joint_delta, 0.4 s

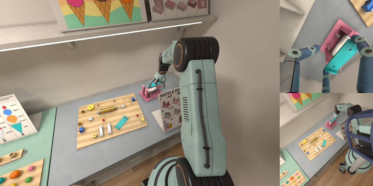R joints 22 39 84 5 49 -32, 554 -213 169, 8 1 -100, 99 11 8, 96, tips 0 -26 147, 63 35 149, -61 33 148. Torso joints 322. Base. Camera 41 177 754, 63 -28 -72, -40 -91 0

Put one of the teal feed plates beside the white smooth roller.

R500543510502446496485t500500500i493498502m506499501 B500500500
